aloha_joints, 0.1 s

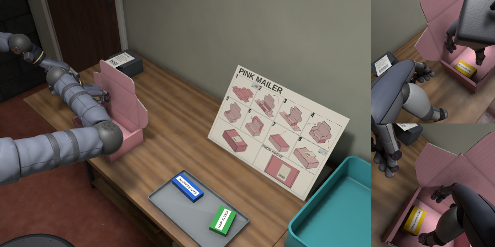R joints 71 10 -82 99 35 -93 82, 526 59 892, 0 0 -100, 100 1 0, 76, tips 15 1 124, 23 92 125, 6 93 125, -10 41 65, -22 40 59. L joints 79 68 -86 119 73 -48 40, 494 194 923, -9 -24 -97, -93 36 0, 73, tips 15 -3 125, 21 -91 125, 4 -91 125, -12 -92 121, -28 -93 108. Torso joints 656. Base. Camera 41 -922 1750, 52 53 -67, 71 -71 0
[1.380, 1.178, -1.507, 2.078, 1.281, -0.836, 0.693, 0.76, 0.015, -0.003, 0.125, 0.021, -0.091, 0.125, 0.004, -0.091, 0.125, -0.012, -0.092, 0.121, -0.028, -0.093, 0.108, 1.245, 0.179, -1.429, 1.727, 0.617, -1.621, 1.433, 0.79, 0.015, 0.001, 0.124, 0.023, 0.092, 0.125, 0.006, 0.093, 0.125, -0.010, 0.041, 0.065, -0.022, 0.040, 0.059, 0.656, 0.000, 0.000, 0.000]

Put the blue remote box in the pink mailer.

[1.380, 1.178, -1.507, 2.079, 1.280, -0.837, 0.694, 0.74, 0.015, -0.006, 0.124, 0.021, -0.086, 0.125, 0.004, -0.087, 0.125, -0.012, -0.087, 0.121, -0.028, -0.089, 0.109, 1.242, 0.202, -1.427, 1.747, 0.617, -1.620, 1.431, 0.76, 0.015, 0.006, 0.124, 0.023, 0.088, 0.125, 0.006, 0.088, 0.125, -0.010, 0.040, 0.066, -0.021, 0.039, 0.060, 0.656, 0.000, 0.000, 0.000]
